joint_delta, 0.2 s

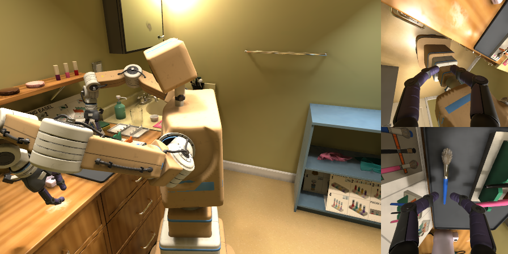R joints 119 24 -128 58 -70 39 -35, 529 -309 66, 6 16 -98, -94 34 0, 22, tips 0 -20 146, 0 19 147. L joints 137 40 -127 92 -64 56 -115, 390 251 149, -18 -43 -88, 20 -89 40, 21, tips 0 19 146, 0 -19 147. Torso joints 379. Base. Camera -32 853 640, 3 -91 -41, -100 -3 -1

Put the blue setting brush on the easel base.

R473513518520520466518501t500499499i500500500 L500500500500500500500499i500500500 B500500500
